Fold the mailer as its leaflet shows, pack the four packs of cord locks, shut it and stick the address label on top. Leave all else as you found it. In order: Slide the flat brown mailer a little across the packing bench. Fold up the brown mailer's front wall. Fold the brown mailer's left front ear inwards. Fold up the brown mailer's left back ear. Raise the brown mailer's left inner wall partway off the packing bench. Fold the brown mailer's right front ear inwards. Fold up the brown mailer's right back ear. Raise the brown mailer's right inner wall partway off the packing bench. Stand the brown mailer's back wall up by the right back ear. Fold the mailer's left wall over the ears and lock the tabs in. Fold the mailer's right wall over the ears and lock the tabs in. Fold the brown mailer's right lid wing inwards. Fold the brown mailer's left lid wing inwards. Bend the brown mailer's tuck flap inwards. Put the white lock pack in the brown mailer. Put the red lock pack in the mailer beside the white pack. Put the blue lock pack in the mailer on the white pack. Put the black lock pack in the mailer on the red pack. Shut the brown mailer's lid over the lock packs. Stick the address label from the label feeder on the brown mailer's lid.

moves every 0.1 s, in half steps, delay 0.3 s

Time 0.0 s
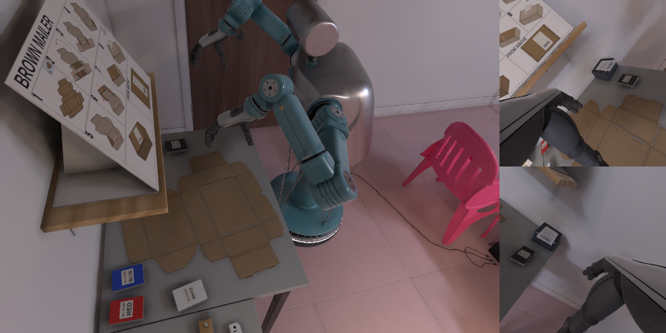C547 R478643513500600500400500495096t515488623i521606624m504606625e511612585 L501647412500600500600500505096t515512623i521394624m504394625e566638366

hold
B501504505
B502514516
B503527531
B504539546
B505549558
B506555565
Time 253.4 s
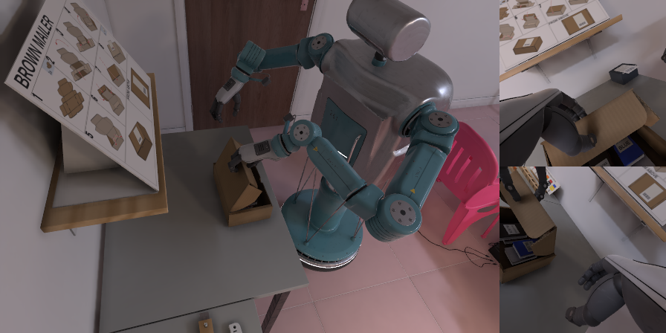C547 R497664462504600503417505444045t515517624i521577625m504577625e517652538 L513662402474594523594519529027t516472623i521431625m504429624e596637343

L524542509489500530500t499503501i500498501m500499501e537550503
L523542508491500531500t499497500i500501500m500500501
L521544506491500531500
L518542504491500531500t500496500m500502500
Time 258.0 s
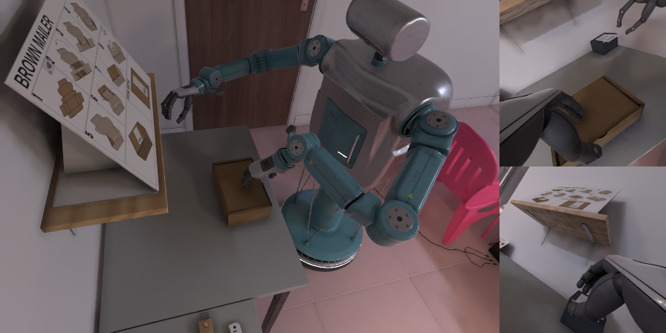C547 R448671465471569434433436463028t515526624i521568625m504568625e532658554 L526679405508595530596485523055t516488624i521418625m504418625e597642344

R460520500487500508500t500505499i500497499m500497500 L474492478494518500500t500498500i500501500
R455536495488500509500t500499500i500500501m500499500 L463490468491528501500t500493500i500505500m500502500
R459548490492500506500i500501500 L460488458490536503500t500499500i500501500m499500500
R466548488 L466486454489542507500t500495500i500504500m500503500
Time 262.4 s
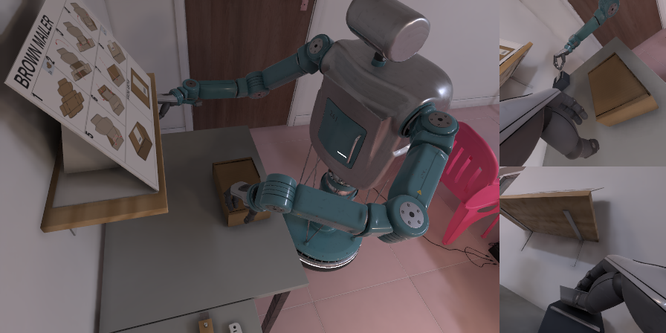C547 R428674461464555425439425475000t515541624i521551625m504552625e526671527 L511670366492600494562500422040t515481624i521426625m504425625e597634342

R534434512
R523456508
hold
hold
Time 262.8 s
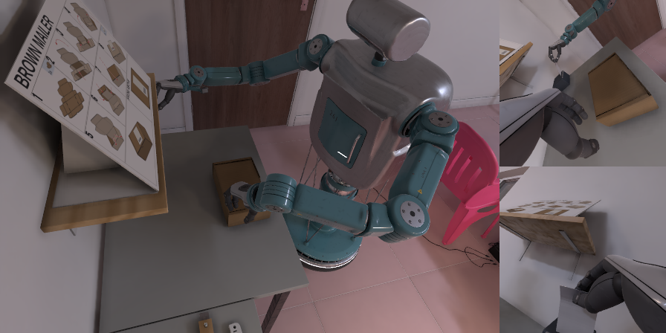C547 R434660464464555425439425475000t515541624i521551625m504552625e527665540 L511670366492600494562500422040t515481624i521426625m504425625e597633342

hold
B500501499
B498506489
B495516472
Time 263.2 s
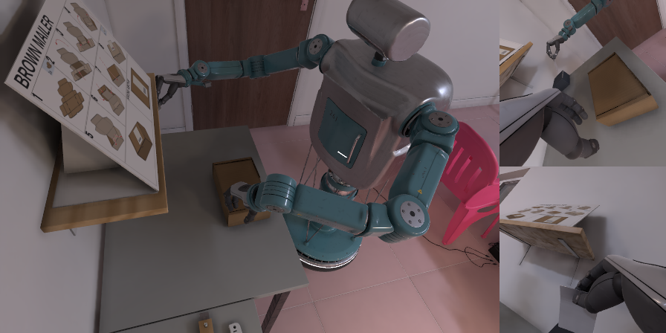C547 R436656465464555424439425475000t515541624i521551625m504552625e527661546 L511670366492600494562500422040t515481624i521426625m504425625e597633342

B493525456
B492529448
B492528449
B493523458
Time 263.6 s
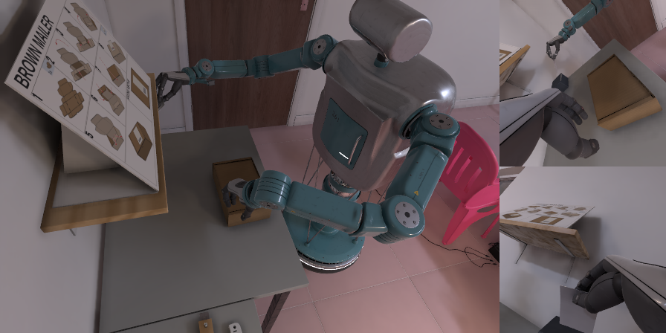C547 R440657473460555427437425479000t515541624i521551625m504552625e532661547 L508670370492600494558500418040t515481624i521426625m504425625e594633341

B496514475
hold
hold
hold
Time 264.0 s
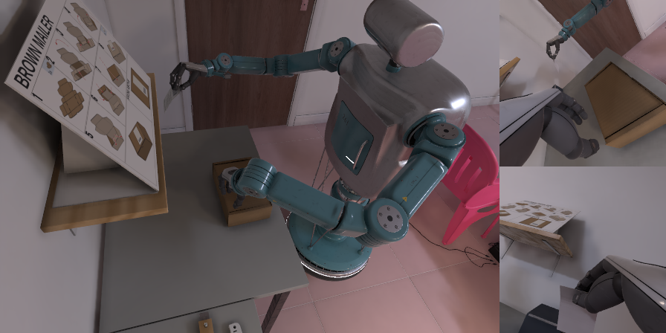C547 R451656491450555433435425488000t515541624i521551625m504552625e554661552 L504670379491600496545500411040t515481624i521426625m504425625e584633338

hold
hold
hold
R527500467499498504500 L511500495497514504500
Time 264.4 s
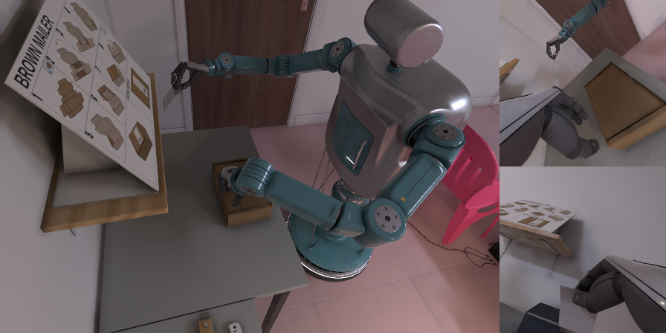C547 R451656491449555433435425488000t515541624i521551625m504552625e556661552 L504670380491600496545500411040t515481624i521426625m504425625e583633338

R554498433499496508500e511464538 L523500493497528508500
R559496430497496508500e497426550 L521500493497524508500
R545500454497498506500
R535504465 L502500500500504500500
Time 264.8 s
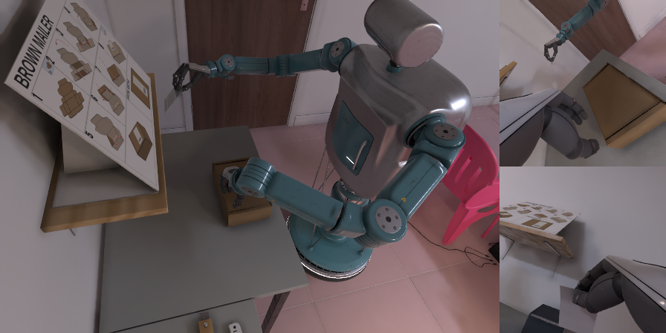C547 R454656486449553432436424488000t515541624i521551625m504552625e556661553 L505670379489599495539500408040t515481624i521426625m504425625e583633338

R534504462500498502500 L502500500500504500500
R541500453499498504500
R555502437499496508500
R568502423499496508500
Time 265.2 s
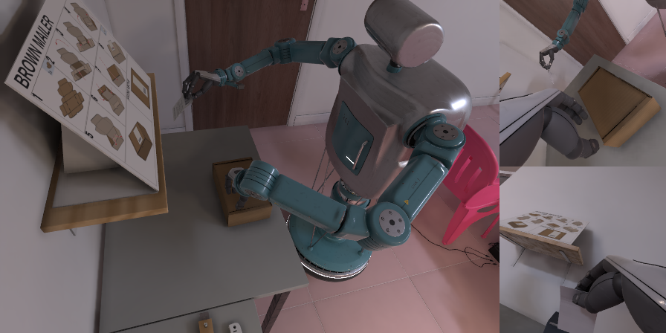C547 R463656476448550431440421488000t515541624i521551625m504552625e555647561 L507670379486599496531500405040t515481624i521426625m504425625e585634336

R573500415497496508500
R573500415497496510500
R573500415499494510500
R573500415499494510500
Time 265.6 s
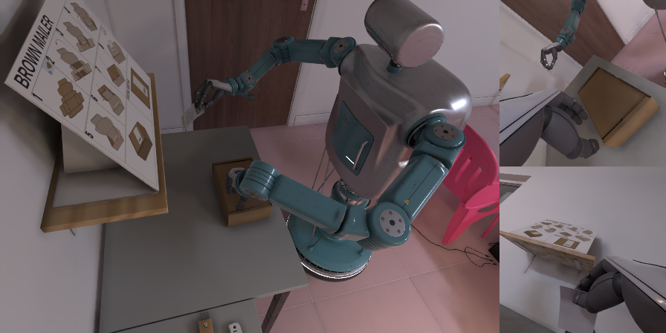C547 R476656462447547430444418488000t515541624i521551625m504552625e554646560 L507670379486599495530500405040t515481624i521426625m504425625e585634336

R573500415497494510500
R573500415497496508500
R572500417499496508500
R572500417499496510500
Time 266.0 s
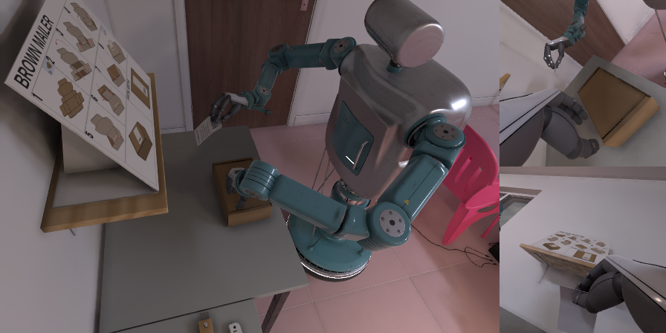C547 R491656444446542427450414487000t515541624i521551625m504552625e550652553 L507670379486599495530500405040t515481624i521426625m504425625e585634336

R573500415497496510500t500510496i500491496
R568506423497496508500
R555514437499496508500
R538526457
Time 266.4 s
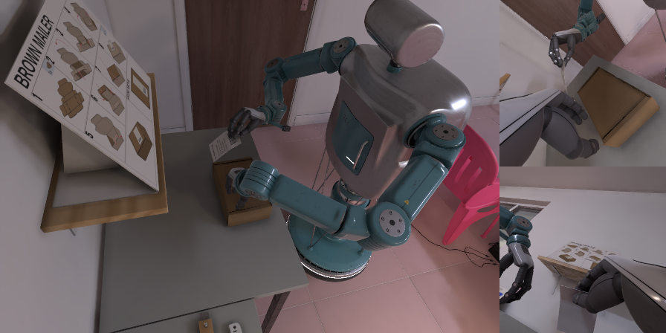C547 R507656426445537425457411487000t515541624i521551625m504552625e547661540 L507670379486599495530500405040t515481624i521426625m504425625e585634336

R519540478500498502500
R505542493
R500524498
R500506500
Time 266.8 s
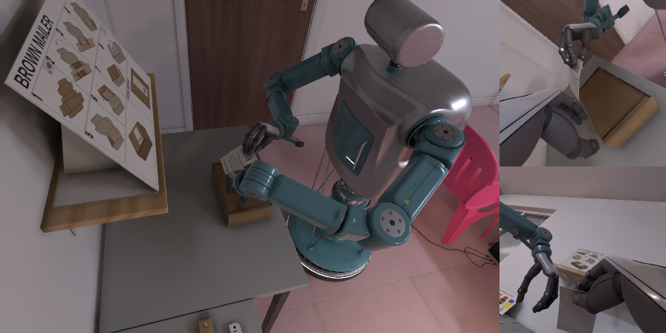C547 R517660414445534424461409488000t515540624i522550625m504553625e547670527 L507670378486599495530500405040t515481624i521426625m504425625e585634336

hold
hold
hold
hold
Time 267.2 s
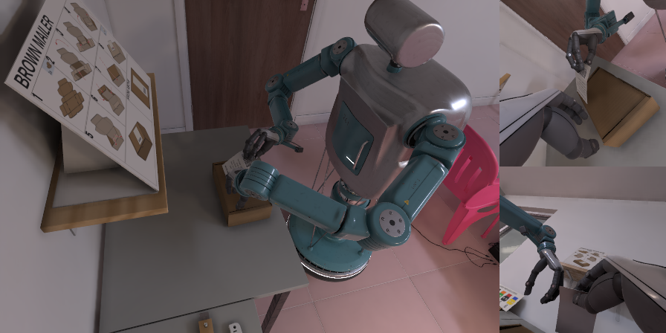C547 R517664414445534423461409487000t515540624i522550625m504553625e549672526 L507670379486599495530500405040t515481624i521426625m504425625e585634336

R498500502
hold
hold
hold
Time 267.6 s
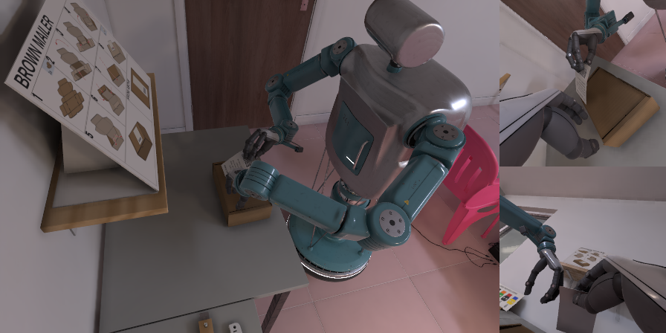C547 R517664414445534423461409487000t515540624i522550625m504553625e549672527 L507670378486599495530500405040t515481624i521426625m504425625e585634336

R497482522
R494466546
R490460555
R490462555
R490460553
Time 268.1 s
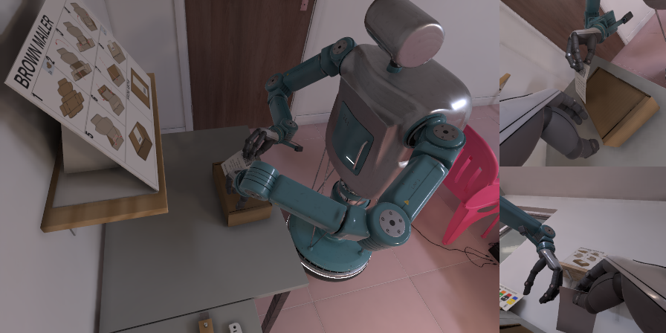C547 R517663415445534424461409487000t515540624i522550625m504553625e549671528 L507670378486599496530500405040t515481624i521426625m504425625e585634336

R493462550
R495478532
R498492512
hold
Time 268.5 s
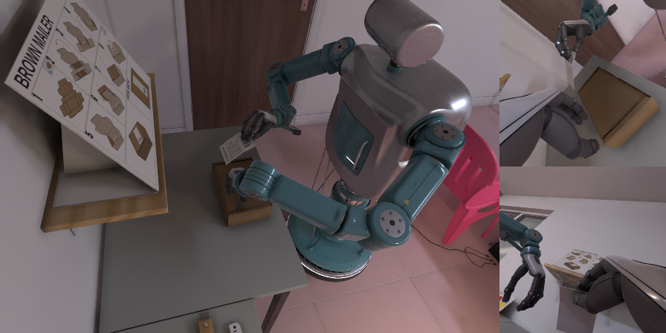C547 R515654427445534424461409487000t515540624i522550625m504553625e549664540 L507670378486599496530500405040t515481624i521426625m504425625e585634336

hold
B500499501
B501492506
Rt501510496 B503479516
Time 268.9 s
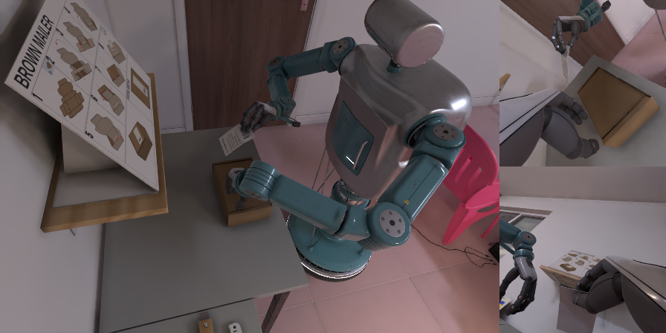C547 R514651431445534423461409487000t515540624i522550625m504553625e550661544 L507670378486599496530500405040t515481624i521426625m504425625e585634336

B506465527
B508453536
Rt501507498i498494498m501498499 B509446542
B510443544
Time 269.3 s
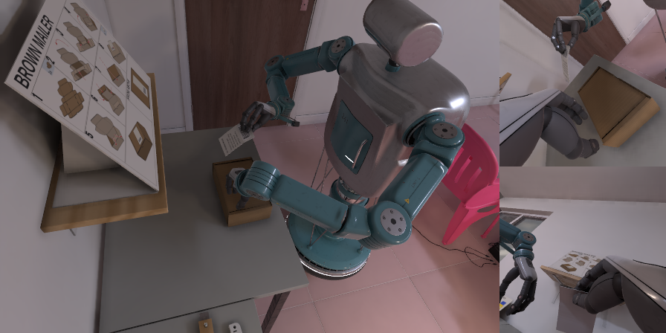C547 R513651432447534422461409486000t515540624i522550625m504552625e546661546 L507670379486599495532500405040t515481624i521426625m504425625e586634339

B510445543
Rm500498499 B509451538
B506460531
B504473522
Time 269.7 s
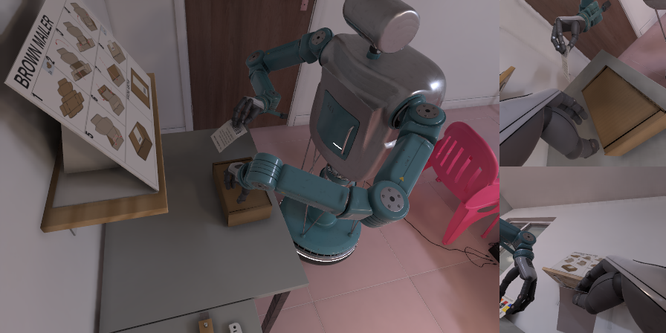C547 R506651437457534416463409482000t515540624i521551625m504553625e525661554 L507670384486599493544500410040t515481624i521426625m504425625e590634353

B502487511
hold
hold
hold
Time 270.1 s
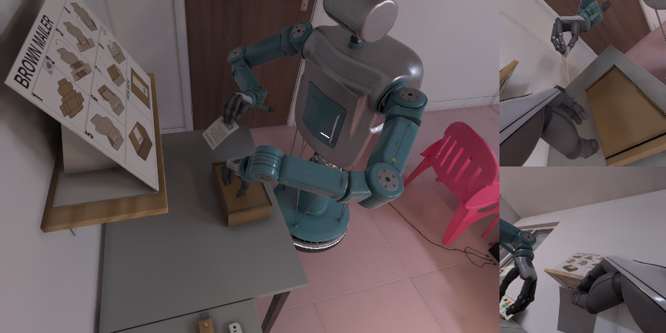C547 R500651441466534412465409478000t515540624i520551625m504553625e507661559 L506670388487599492552500415040t515481624i521426625m504425625e592634366

hold
hold
hold
R517512468498510495500 L503500488500510500500
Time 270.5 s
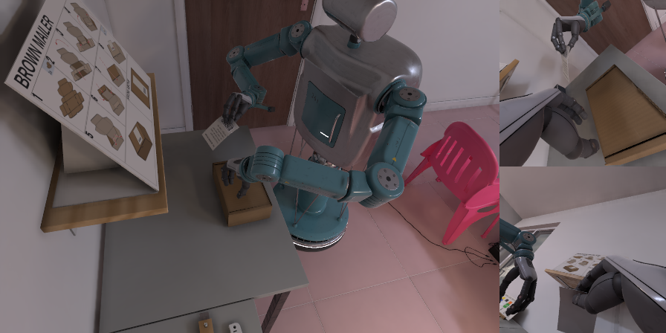C547 R500651440466534412465409478000t515540624i520551625m504553625e506661559 L506670388487599492553500415040t515481624i521426625m504425625e592634366

R535526436496520490500 L503500477500518500500
R544534421495524487500 L501500470500522500500
R545532423494524489500 L503500471500524500500
R544530425494524489500 L505500472500524500500
R541530426496522490500 L504500474500520500500
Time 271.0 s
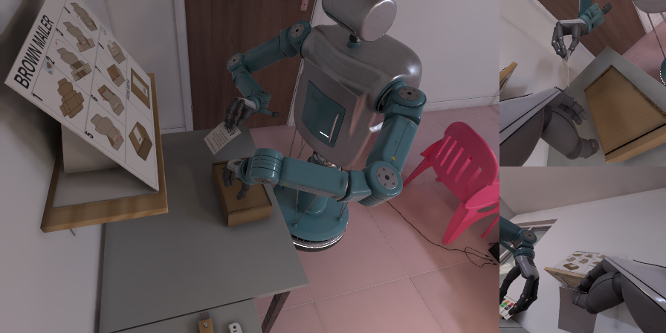C547 R503654434461534414460410482000t515540624i520551625m504553625e508668549 L506670385487599493547500412040t515481624i521426625m504425625e591634366

R533534440498518490500 L502500484500512500500
R526538459499514493500e543516444
R515540480
R509540495498502499500 L498500504
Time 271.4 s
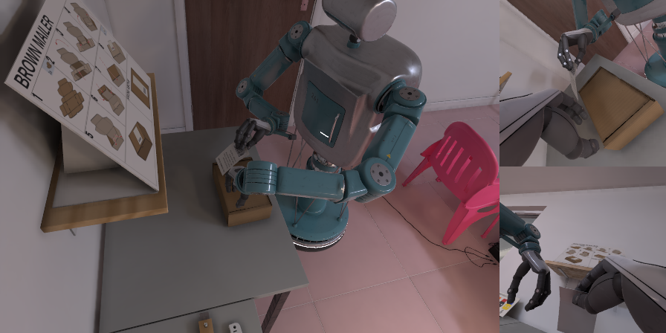C547 R512661418450534421451413494000t515540624i520551625m504553625e521681525 L507670379486599496532500405040t515481624i521426625m504425625e587632369

R508538501 L492504525501500498500t500496500i500502500m500501500
R512534503 L485508552502500494500t500499500m500502500
R513532505 L476512579502500490500t500497500m500501500
R513528505 L473516597505500489500t500493499i500504500m500503500
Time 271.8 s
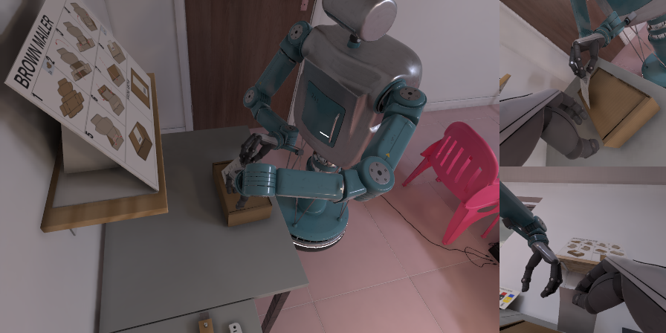C547 R515669413446535424448415498000t515540624i520551625m504553625e527684518 L507670379486599496530500405040t515481624i521426625m504425625e586632369

R511526505 L476524594504500491500t500499500i500501500m500501500e467510528
R510522502 L483534577503500493500t500494499i500504499m500503499
R506514500 L492540555t500503500i500499500m500500501
L498546536t500503501m500499501
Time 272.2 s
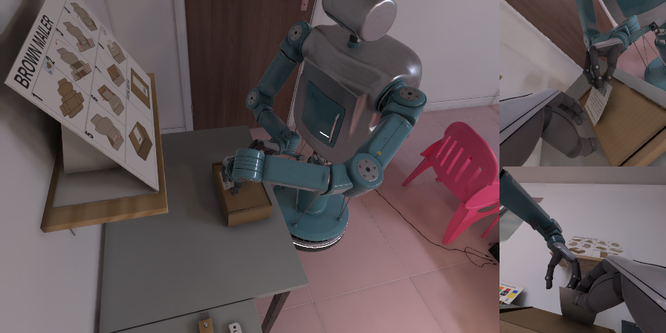C547 R518676414446534423448415498000t515540624i520551625m504553625e530686519 L503672394492600498530500405034t515477624i521429625m504427625e580634374

L499542517
R500500500501500498500 L500534504
R497500501504500491500 L500520500i500499500
R497498501506500481500e498498499
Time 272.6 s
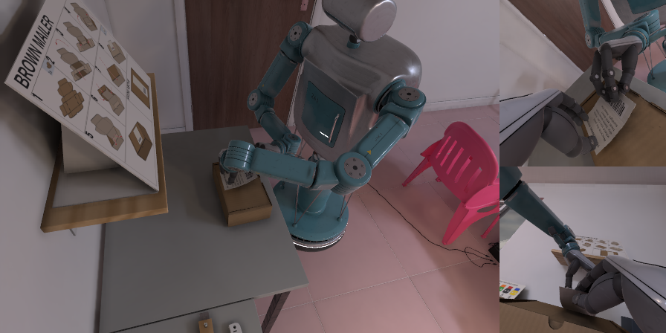C547 R519679414446534423448415498000t515540624i520551625m504553625e531687519 L501681407495600499530500405032t515476624i521430625m504428626e577638377

R496500500509500473500t502509497 Lt499501500
R494500498511500468500t502510497i500493497
R493500497511500463500t501509497 Lm500500499
R492500499511500463500
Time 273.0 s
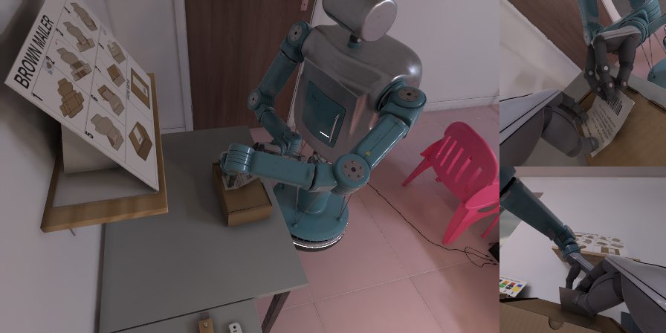C547 R519679414448540424442418496000t515540624i520550625m504553625e531686519 L501684408495600499530500405035t516478625i521428625m504428626e577640378

R492500499513500464500
R493500497513500464500
R493500497511500463500t501510497i499492497m500497499 Lm500500501
R492500499510500465500 Li500500501
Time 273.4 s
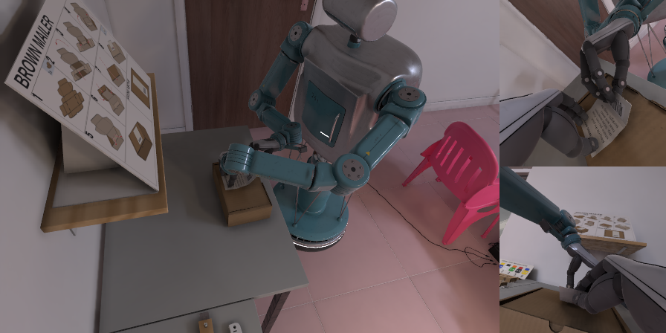C547 R519680414461557428424436491000t516540624i521551625m504553625e533687518 L501684408495600499530500405035t515478624i521428625m504428625e577640378

R492502499510500465500
R493502497511500468500t501508497i500494497m500497498 Lt499500500
R494500498507500479500t500503499i500498499m500499499
Rt501500500i500501500m500500499 Li500499500
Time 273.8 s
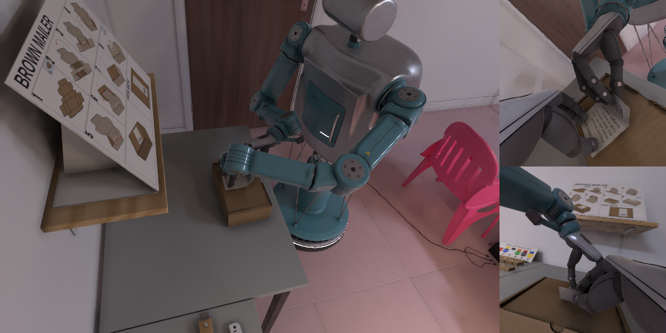C547 R518680414478571433410459486000t515540624i521550625m504553626e534686514 L501684408495600499530500405035t515478624i521429625m504428625e577640378

R498500499t500499500i500501500m500501500 Li500498500
R496498498 Lt498500500
Rt500499500i500501500
Rt500496500i500504500m500504500 Li501498500
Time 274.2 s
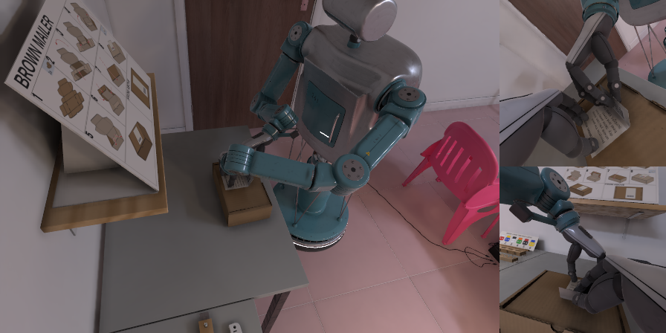C547 R517681413490577437405475484000t515540624i521551625m504554626e534685512 L501684408495600499530501405035t515479624i521429626m504428626e577640378

R498500499t500493500i500508500m500506500 Lt498500500
Rt501493500 Lm500500499
Rt501494500
R500500500t501495500i500503501
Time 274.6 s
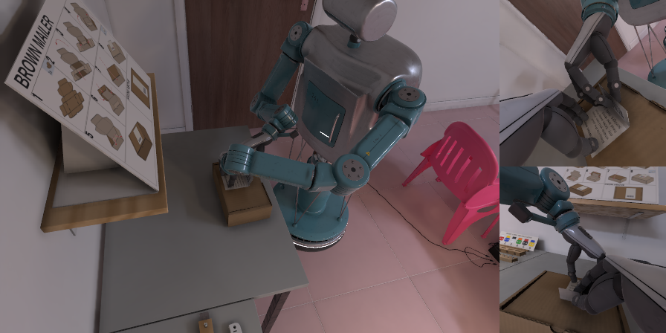C547 R517681413490577437405475484002t515537624i521553625m504555626e533685511 L501684408495600499530501405035t515479624i521429625m504428626e577640378

R512500503t502497500m500501500e498498499
R523498507t502497500i500502500m500501500 Li500499501m500500501
R531496509m500501500 Lt498500501
R533494509t503497500
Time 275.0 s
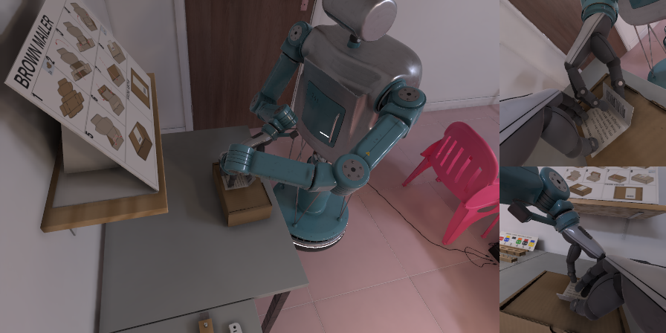C547 R517681413490577437405474485016t514530624i521560625m504560626e533685511 L501684408495600499530500405036t515478624i522428625m504428625e577640378

R524496505 L500514496i499499500
Rt504496501 Lt497500500
Rt502498501 Li499500500
Rt499503500
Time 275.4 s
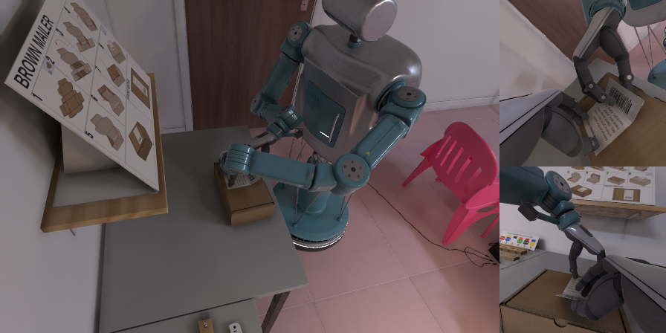C547 R521681415489577437405474485016t514531624i521562625m504561626e535686512 L501683408495600499530501405035t516478625i522428626m504428626e577640378

Lt497502500
Rt499503500 Li500501500
hold
R497504497
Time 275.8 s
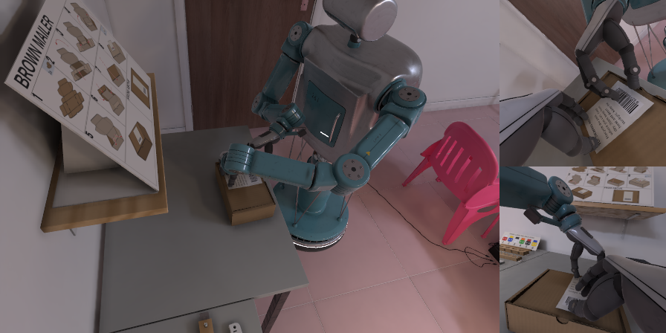C547 R523680415490577437405474484018t516529624i521562625m504562626e535686512 L501684408495600499530500405035t516477625i521427626m504428626e577640378

hold
hold
hold
R495496524498504495500t500497500i500503500m500503500 Li500501499
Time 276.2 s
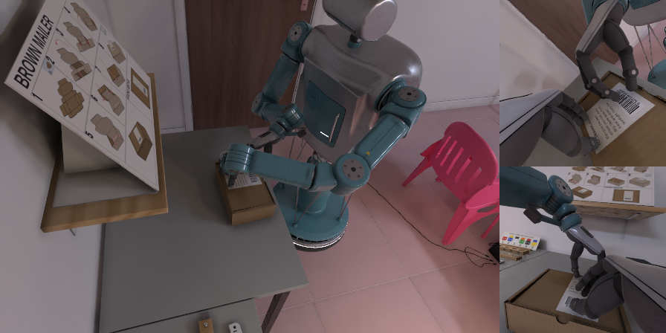C547 R523681415490577437405474484015t516532624i521562625m504562626e535686512 L501684408495600499530501405035t515478625i521428626m504428626e577640378

R489492547495506491500 Lt497502499
R483490551496506490500t500495500i500505500m500506500
R476494542498504490500t500498500i500502500m500503500
R468496530499502491500t500494500i500506500m500506500 Li500499501
R462498523500500494500t500498500i500502500m500502500 Lt499498500i500501500m500501499
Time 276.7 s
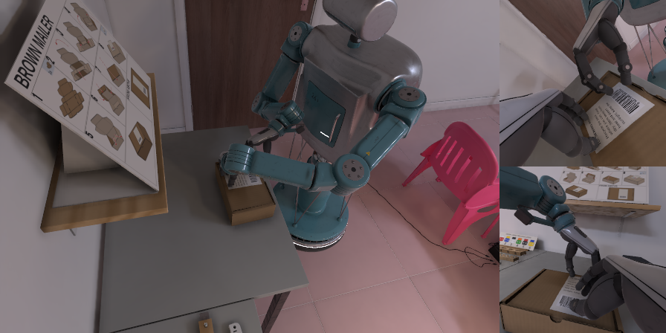C547 R522680420491576436404477487019t515530624i521564625m504564626e535687515 L501684408495600499530500405034t515477624i521429625m504428626e577640378

R462496519502500494500t500493500i500507500m500506500e515510511 Lt500492499i500504500m500503499
R463500517502500494500t500498500i500502500m500502500e555524499 Lt501486498i500508499m500505499
R471514514502500494500t500493500i500507500m500507500e561524499 Lm500504499
R478526511e544516508 Lt501494499i500506499m500501500
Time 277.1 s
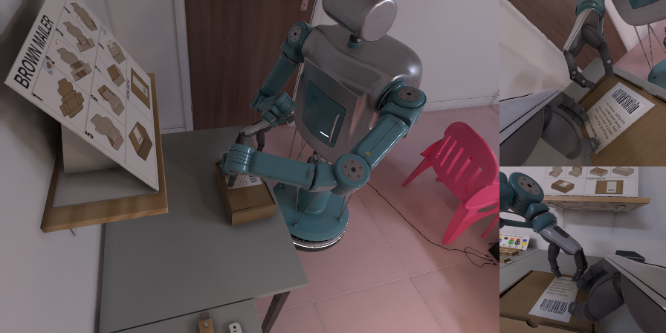C547 R516678427494576435402483489029t515525624i521569625m504569626e533688522 L501684408495600499530501405034t515478623i521429625m504429625e577640378

R488532504e527510513 Lt499511502i500495501m500495501
R496530500500502500500 Li500494501
R498520499t500499500 Li500493501
Lt500509502i500494501
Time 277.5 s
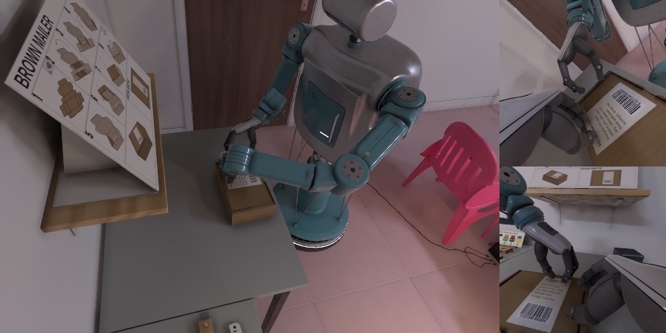C547 R510681431497577436402487488042t515519624i521576625m504576626e543692523 L501684409494600500530502405018t516466622i521433625m504433624e577640378

R501512498 Lt500509502i500494501
Lt500509502i500494501
L504512495t500510502
L523504503491500496500
